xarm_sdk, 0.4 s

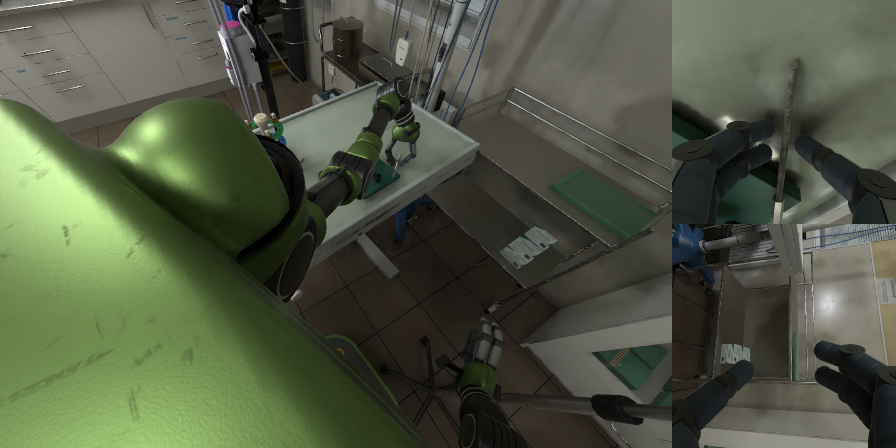R 408 -72 27, 90 40 -17, 16 7 99, 49, tips 0 -34 145, 12 33 146, -12 33 146. L 680 458 19, -14 -9 -99, 55 -84 0, 17, tips 0 17 146, 12 -16 146, -12 -17 147. Base. Head 52 57. Camera 76 56 642, 34 43 -84, 79 -62 0
right.set_servo_cartesian([407.7, -72.1, 27.1, 99.8, -0.2, 114.2])
right.set_gripper_position(332)
right.move_thumb(0.0, -33.6, 145.2)
right.move_index(11.5, 32.8, 146.4)
right.move_middle(-11.5, 32.8, 146.4)
left.set_servo_cartesian([680.4, 457.5, 18.6, -180.0, 9.4, 33.1])
left.set_gripper_position(112)
left.move_thumb(0.0, 17.5, 145.6)
left.move_index(11.5, -15.9, 146.2)
left.move_middle(-11.5, -16.6, 146.6)
base.move(0.0, 0.0, 0.0)
head.move(51.9, 56.6)

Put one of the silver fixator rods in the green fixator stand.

right.set_servo_cartesian([407.9, -72.1, 27.0, 99.8, -0.3, 114.2])
right.move_thumb(0.0, -33.8, 145.2)
right.move_index(11.5, 33.1, 146.4)
right.move_middle(-11.5, 33.1, 146.4)
left.set_servo_cartesian([680.6, 457.5, 17.3, -180.1, 9.5, 33.1])
left.set_gripper_position(10)
left.move_thumb(0.0, 8.8, 145.6)
left.move_index(11.5, -8.0, 146.9)
left.move_middle(-11.5, -8.2, 146.6)
base.move(0.0, -0.1, 0.0)
